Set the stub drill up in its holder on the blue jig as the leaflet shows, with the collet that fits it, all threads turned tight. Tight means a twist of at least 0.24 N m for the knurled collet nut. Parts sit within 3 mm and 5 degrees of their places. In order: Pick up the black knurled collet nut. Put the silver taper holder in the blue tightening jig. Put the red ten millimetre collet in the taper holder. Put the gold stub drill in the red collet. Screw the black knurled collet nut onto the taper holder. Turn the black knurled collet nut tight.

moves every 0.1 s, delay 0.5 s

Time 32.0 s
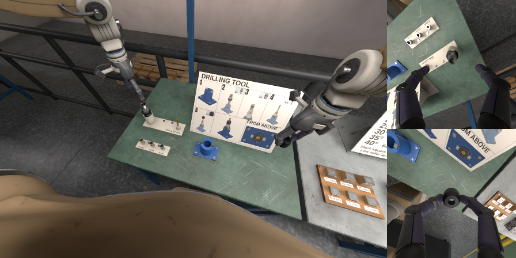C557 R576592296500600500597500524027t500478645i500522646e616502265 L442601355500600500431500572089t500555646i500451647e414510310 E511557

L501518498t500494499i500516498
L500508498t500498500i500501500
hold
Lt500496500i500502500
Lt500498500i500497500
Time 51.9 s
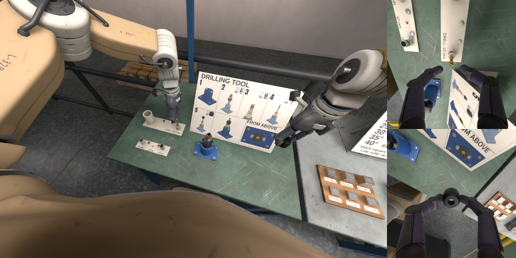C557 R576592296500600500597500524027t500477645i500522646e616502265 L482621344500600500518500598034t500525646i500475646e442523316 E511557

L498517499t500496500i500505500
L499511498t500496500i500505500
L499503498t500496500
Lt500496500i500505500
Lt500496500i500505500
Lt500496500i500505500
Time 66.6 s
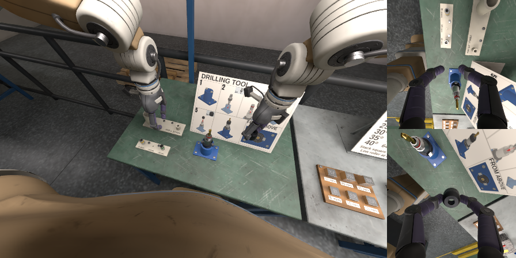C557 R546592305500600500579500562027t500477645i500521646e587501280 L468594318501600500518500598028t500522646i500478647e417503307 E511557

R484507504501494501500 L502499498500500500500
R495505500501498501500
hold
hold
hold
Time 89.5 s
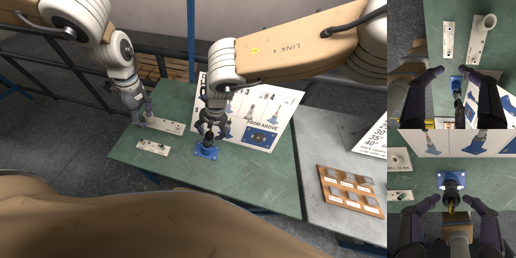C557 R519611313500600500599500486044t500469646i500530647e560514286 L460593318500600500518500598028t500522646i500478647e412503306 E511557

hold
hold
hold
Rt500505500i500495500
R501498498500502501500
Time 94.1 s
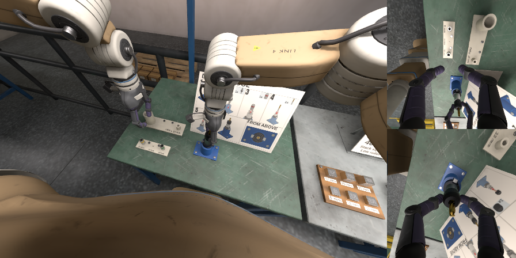C557 R519612313500600499485501599028t500478645i500523646e563524289 L460593319500600500518500598028t500522646i500478647e412503306 E511557

R501498499500478500500t500497500i500503500e497492498
R501499499500461500500t500496500i500505500
R501499498500446500500t500496500i500506500
R501499498500439501500t500495500
R501498498500438501500t500497500e495486496
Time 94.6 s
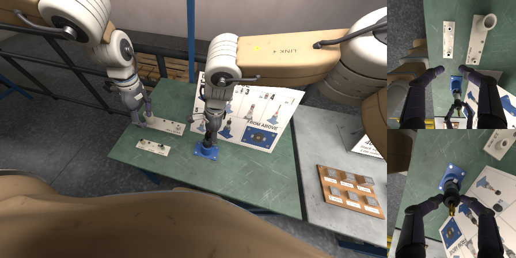C557 R519612313500600500479500598031t500476645i500523646e563524289 L460593319500600500518500598028t500522646i500478647e412503306 E511557

R501499498499437500500
R501499498500437500500
R501499498500437500500
R502498499500437500500t500500501e498498499
R501498498500438500500e499503501
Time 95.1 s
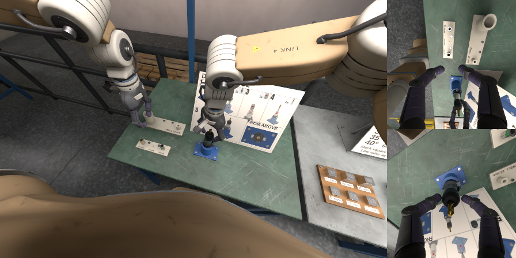C557 R519611313500600500410500543044t500469645i500530646e562518287 L460593319500600500518500598028t500522646i500478647e412503305 E511557

R501499499500437500500e500503501
R501499498500437500500e498501500
R501499498500437500500e498501500
R501498498500437500500e499501500
R501498498500436500500e498500500
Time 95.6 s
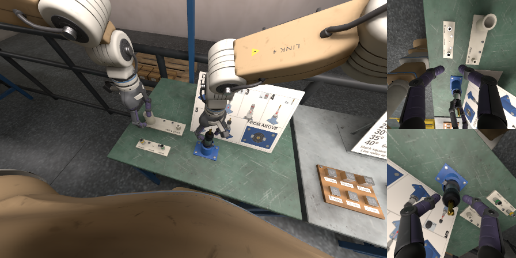C557 R519611313500600500415500447044t500469646i500530646e560514286 L460593319500600500518500598028t500522646i500478647e412503306 E511557

R501499499500437500500e498500500
R501499499500436500500e499501500
R501499499500436500500e500504501
R501499498500436500500e500501500
R501499498500437500500e499501500
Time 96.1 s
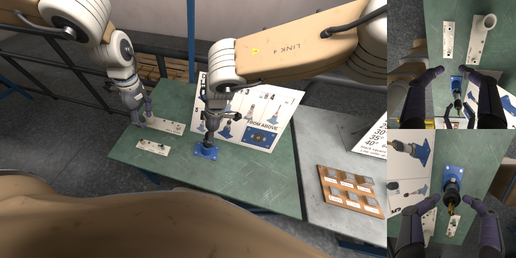C557 R519611313500600500520500402044t500469646i500530646e560514286 L460593318500600500518500598028t500522646i500478647e412503306 E511557

R501498498500437500500e499500500
R501498499500437500500e499500500
R501499499500436500500e499502501
R501499498499437500500
R501499498499441500500
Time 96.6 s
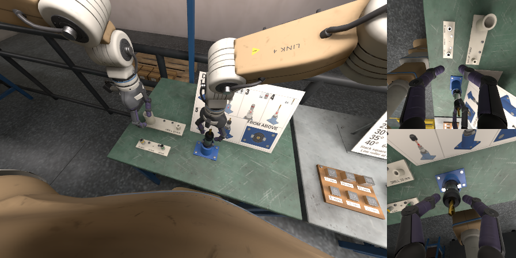C557 R519612313500600500594500466044t500469646i500530646e559514286 L460593319500600500518500598028t500522646i500478647e412503305 E511557

R501499499500462500500
R501499499500484501500
R500498498
R502499499500501500500
hold
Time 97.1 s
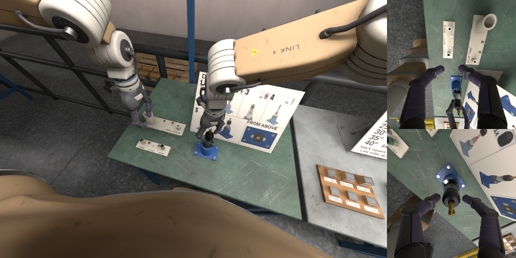C557 R519612313501600500573500569044t500469646i500530646e558512285 L460594318500600500518500598028t500522646i500478647e412503306 E511557

hold
hold
hold
R500498498501501500500t500506500i500496501
R499497497501502500500
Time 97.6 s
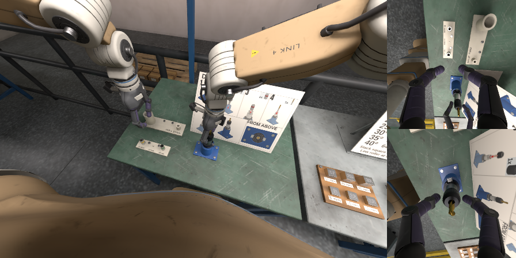C557 R519612313500600500555500584044t500469646i500530646e558512285 L460594319500600500518500598028t500522646i500478647e412503306 E511557

R500498497500503500500t500506499i500496500
R500498498500503500500t500506500i500494500
Rt500506500i500494500
R501499499500503501500t500500499
R501499499500508501500t500507497i500490497e503506503
R501499499500515500500t500520492i500472488e505512505
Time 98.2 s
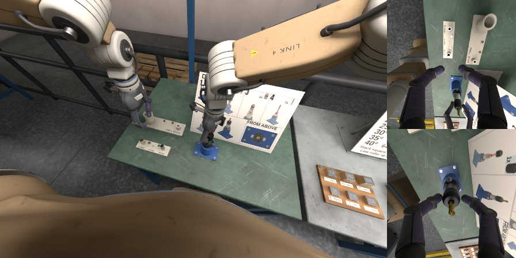C557 R519612313501600500557500582035t500475646i500526647e558511285 L460593319500600500518500598028t500522646i500478647e412503306 E511557

R500499498500531500500t500531486i500458477
R500498498500548500500t500533484i500456474
R501498498501558500500t500533483i500455473
R501498498501560500500
R501498499500559500500t500532484
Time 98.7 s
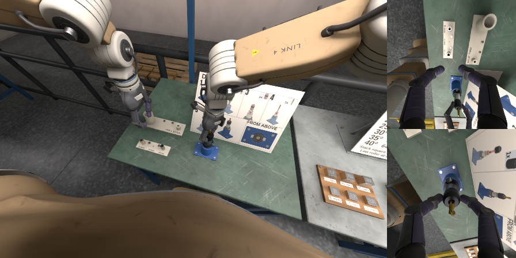C557 R519612313500600500570500572029t500477646i500523646e559513286 L460594319500600500518500598028t500522646i500478647e412503306 E511557

R501498499500560500500e500509502
R501498498500560500500
R501498498500559500500e499506501
R501498498500558500500e498501500
R501498498500559500500e497501500
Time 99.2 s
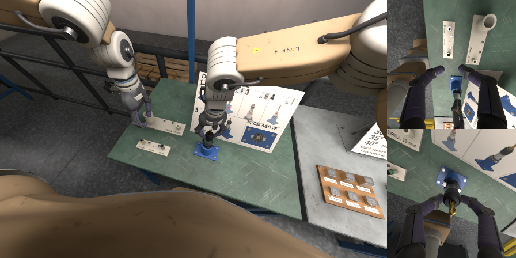C557 R518612313500600500600500490028t500478645i500523646e562520288 L460593318500600500518500598028t500522646i500478647e412503306 E511557

R501498498500560500500e498500500
R501498498500559500500e498501500
R500498498500558500500e499501500
R500498498500560500500e499502500
R501498498500560500500e499500500
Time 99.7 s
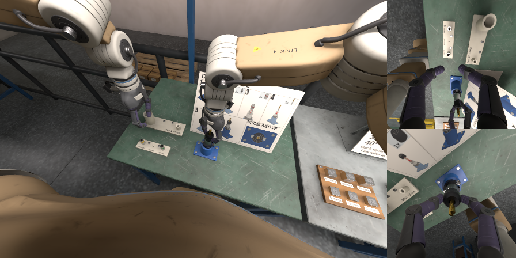C557 R519612313500600500541500409028t500478645i500523646e563522289 L460593318500600500518500598028t500522646i500478647e412503305 E511557

R501498498500559500500e499500500
R500498498500560500500e499501500
R500498498500558500500e500501500
R500498498500559500500e499501500
R501498498500559500500e499500500
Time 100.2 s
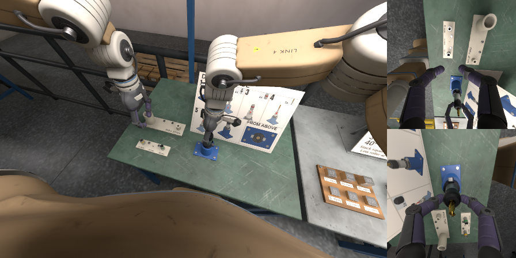C557 R518612313500600500442500418028t500478645i500523646e563523289 L460593318500600500518500598028t500522646i500478647e412503305 E511557

R501498499500554500500e500501500
R501498499500547500500e500500500
R501498499501540500500
R501498499501535500500e500499500
R501498499500528500500
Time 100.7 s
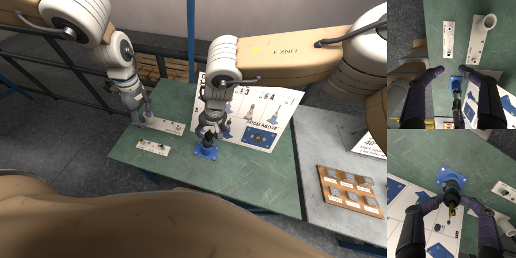C557 R518612313500600500400500510028t500478645i500523646e563523289 L460594318500600500518500598028t500522646i500478647e412503306 E511557

R501498499500522500500
R500498498500513501500
hold
hold
R500498498500510500500
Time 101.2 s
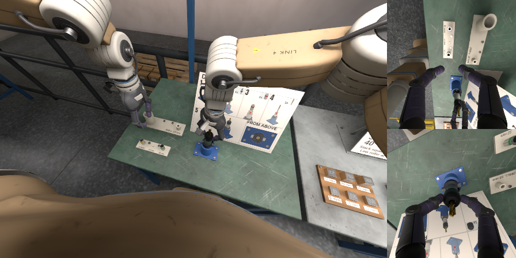C557 R519612313500600500428500570028t500478645i500523646e563523289 L460594319500600500518500598028t500522646i500478647e412503306 E511557

R500498498500518500500e498502500
R501498499500515500500
R501498499
hold
hold
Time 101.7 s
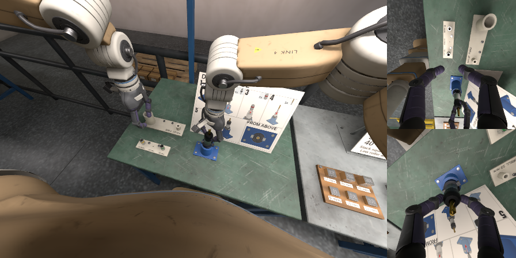C557 R518612313500600500440500580028t500478645i500523646e563524289 L460594318500600500518500598028t500522646i500478647e412503306 E511557

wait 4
Rt500517494i500475490
R501497499501501500500t500501500i500499500
R501497499501500500500t500498500i500502500
R501496499t500496500i500504500
R500490498500498500500t500490500i500510500e498491498
R500481498500495500500t500479499i500519500e496479495
R501465498500489500500i500516500
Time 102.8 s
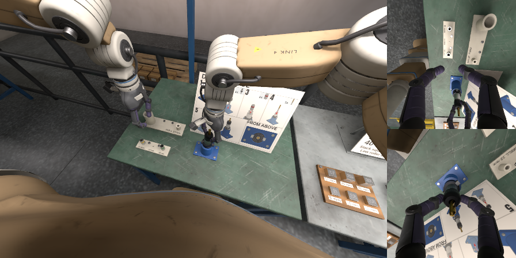C557 R518612313500600500449500586028t500478645i500523646e563524289 L460594319500600500518500598028t500522646i500478647e412503306 E511557

R504452497500483500500t500489500e501461488
R519455489499480500500t500498501e517460487
R535467480499481500500t500501501e535467488
R546479474499483500500
R547486473499485500500
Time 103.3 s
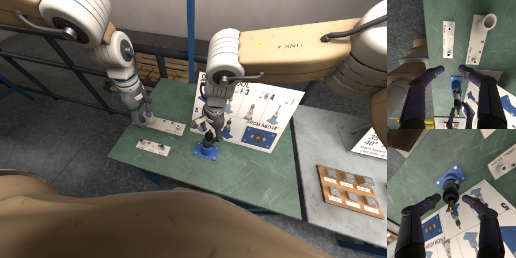C557 R518604313500600501443499582064t500458646i500539647e563516287 L460594318500600500518500598028t500522646i500478647e412503306 E511557

R538491478499488500500
R526494485499492499500
R513497492499496499500
R505498496
hold
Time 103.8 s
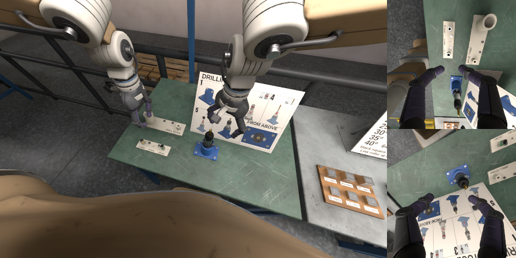C557 R532589306499600501421499562070t500456646i500543647e581501281 L460593319500600500518500598028t500522646i500478647e412503306 E511557

hold
hold
hold
hold
R500500498
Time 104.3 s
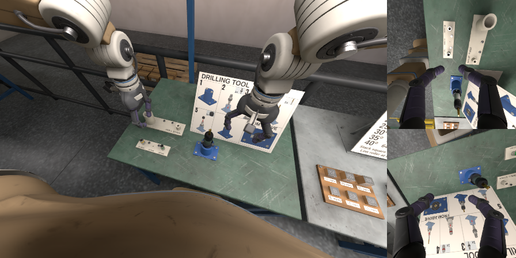C557 R541587301500600500416500554070t500456646i500543647e588499279 L460593319500600500518500598028t500522646i500478647e412503306 E511557

hold
hold
hold
hold
hold
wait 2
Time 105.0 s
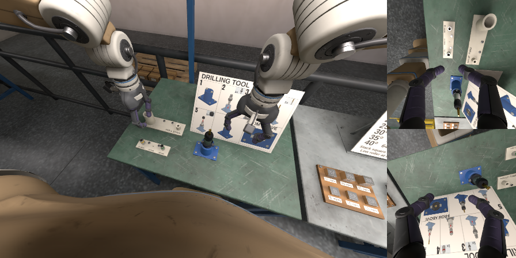C557 R541588301500600500416500554070t500456646i500543647e588500279 L460593319500600500518500598028t500522646i500478647e412503306 E511557

hold
hold
hold
hold
hold
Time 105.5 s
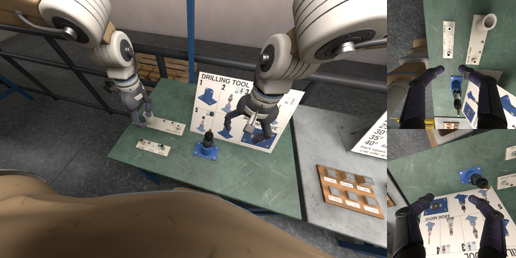C557 R541588301500600500416500554070t500456646i500543647e588500279 L460593319500600500518500598028t500522646i500478647e411503306 E511557

hold
hold
hold
hold
hold
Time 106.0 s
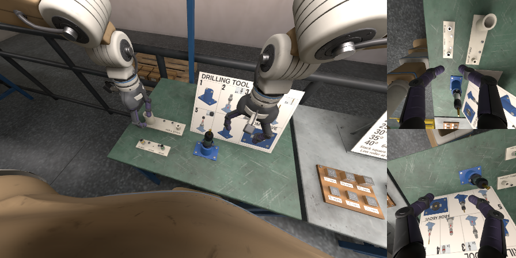C557 R541588301500600500416500554070t500456646i500543647e588500279 L460593319500600500518500598028t500522646i500478647e411503306 E511557

done
